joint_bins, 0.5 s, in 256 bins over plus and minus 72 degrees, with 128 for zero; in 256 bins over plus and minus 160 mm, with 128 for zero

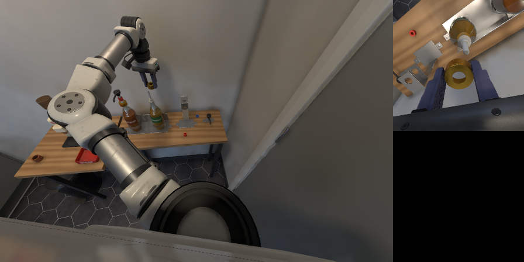R joints -63 104 84 67 80 100 3, 786 296 310, 0 0 -100, 15 99 0, 37. Torso joints 673. Base. Camera 244 9 677, 61 7 -79, 12 -99 0

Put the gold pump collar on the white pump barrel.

123 130 131 131 124 126 61 66 128 128 128 128
